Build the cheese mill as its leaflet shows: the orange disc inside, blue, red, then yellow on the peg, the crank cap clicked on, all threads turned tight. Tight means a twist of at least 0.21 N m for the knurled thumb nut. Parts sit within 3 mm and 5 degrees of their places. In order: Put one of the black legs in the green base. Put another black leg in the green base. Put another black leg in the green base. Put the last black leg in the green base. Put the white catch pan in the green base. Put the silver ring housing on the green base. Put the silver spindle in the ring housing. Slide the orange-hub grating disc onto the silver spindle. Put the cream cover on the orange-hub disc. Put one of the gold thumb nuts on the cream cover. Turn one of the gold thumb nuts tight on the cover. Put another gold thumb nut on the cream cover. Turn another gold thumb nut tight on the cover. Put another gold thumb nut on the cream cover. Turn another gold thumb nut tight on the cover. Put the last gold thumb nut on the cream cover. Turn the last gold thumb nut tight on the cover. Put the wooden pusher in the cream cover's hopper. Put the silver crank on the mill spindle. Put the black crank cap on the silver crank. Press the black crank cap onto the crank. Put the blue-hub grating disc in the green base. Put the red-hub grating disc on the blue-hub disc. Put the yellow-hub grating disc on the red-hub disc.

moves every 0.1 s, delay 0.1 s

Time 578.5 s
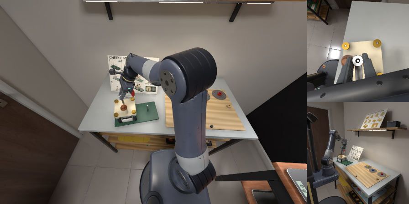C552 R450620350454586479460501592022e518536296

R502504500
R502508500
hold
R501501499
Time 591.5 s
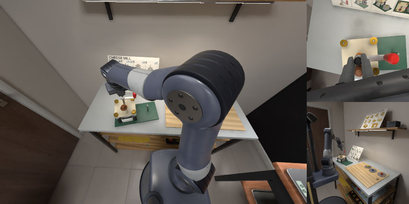C552 R452616353485593534592500540017e520531279

R501508499
hold
R501500500
hold
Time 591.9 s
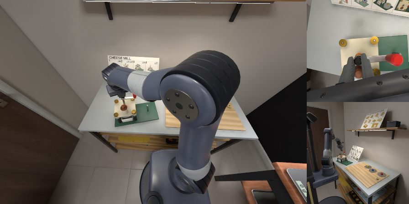C552 R452619353485593534591500540017e519531280

hold
R501500499500500500519
hold
hold
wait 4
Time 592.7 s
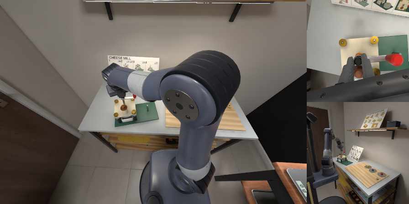C552 R452619352485593534591500540023e519531280

hold
R501496500
R501491500
R501488500
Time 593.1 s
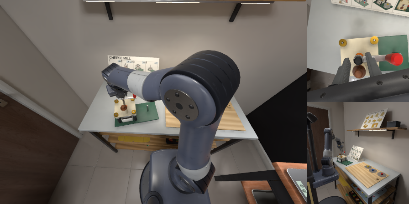C552 R452618352485593534591500540036e519531280

R502488500
R502492499
R501496499
hold
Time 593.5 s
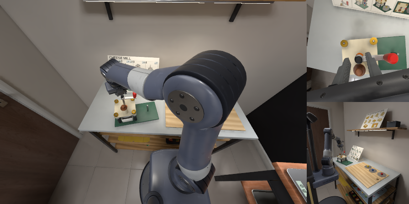C552 R452614353485593534591500540036e520530279

R501499500
hold
R501500500500500500464
hold
hold
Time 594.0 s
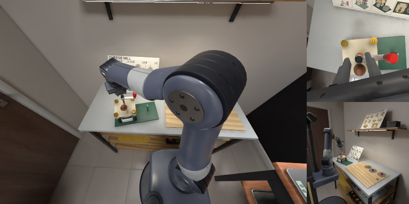C552 R452614353485593534591500540030e520530279

hold
hold
hold
R501500501
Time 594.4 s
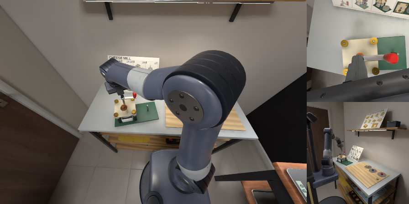C552 R452614353485593534591500540000e520530279

R500502503
R500504504
R500504502
R500503500
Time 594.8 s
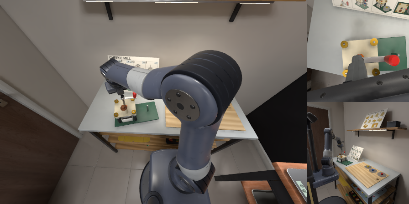C552 R452615354485593534591500540000e519531280

R500503498
R500504498
R499505498500500500500
R499506498
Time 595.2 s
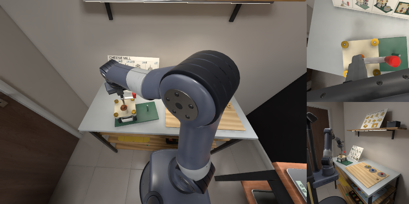C552 R451615354485593534591500540000e518531280

R500508498
R501510498
R502512499
R502513500
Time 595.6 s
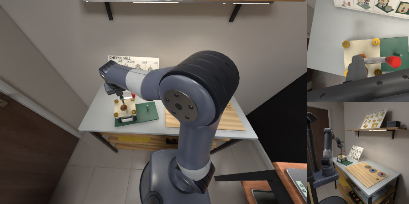C552 R450616353484592535591500541000e518531280

hold
hold
R502509500
R502507500
R501505500
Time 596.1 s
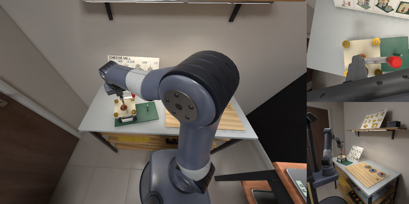C552 R450616353484592535591500541000e518531280

R501503500
R501502500
R501501500
R502500500
hold
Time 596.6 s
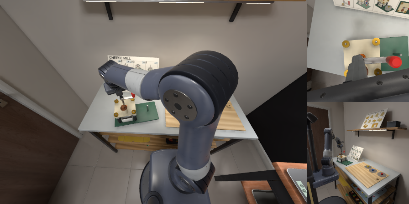C552 R450616353485593534591500541000e518531280

R501499499
R501498499
R501497500
R501496500500500500540
R501495500500500500540
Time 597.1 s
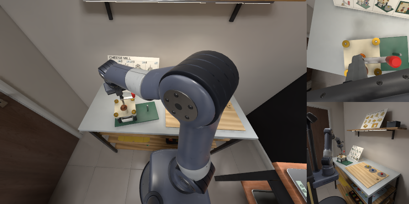C552 R450615353485593534591500540000e518531280

R501494499500500500540
R502495499500500500536
R501496500
hold
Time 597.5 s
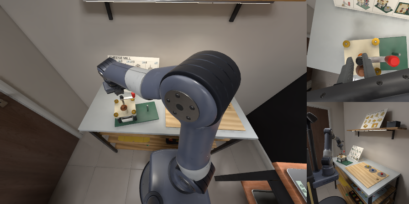C552 R450613353485593534591500541026e519531279

hold
hold
R502489499
R502477499
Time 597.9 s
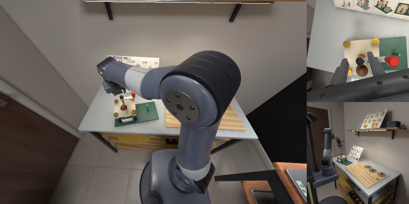C552 R450613353485593534591500541044e519531279

R501466499
R501461500
R505466501
R511478502500501500500
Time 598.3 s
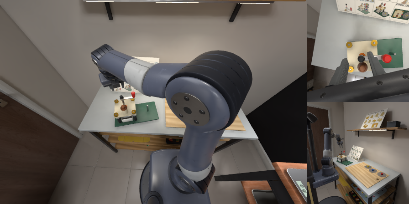C552 R450600353485593534591500541044e521530277

R522494506500503500500
R535506509500505500500
R547515513500508501500
R554520515500510501500
